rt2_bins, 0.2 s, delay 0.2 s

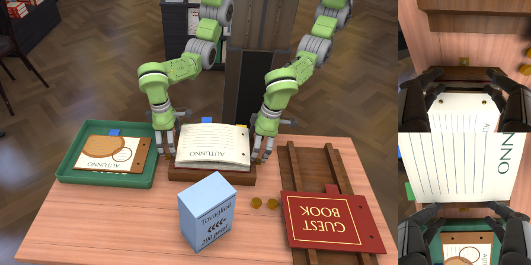R 435 -290 911, 0 13 -99, 100 4 0, 80, tips 19 -48 146, 18 48 147, -18 48 147, -18 -48 147. L 426 -5 913, 0 -12 -99, 100 4 0, 79, tips 18 48 146, 18 -48 146, -18 -48 147, -18 48 147. Base. Camera 1095 -113 1609, -71 -9 -69, -12 99 0

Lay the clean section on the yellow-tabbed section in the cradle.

0 128 126 127 128 128 128 94 128 128 128 128 128 128 128 128 128 128 128 128 128 129 125 128 128 128 94 128 128 128 128 128 128 128 128 128 128 128 128 128 128 128
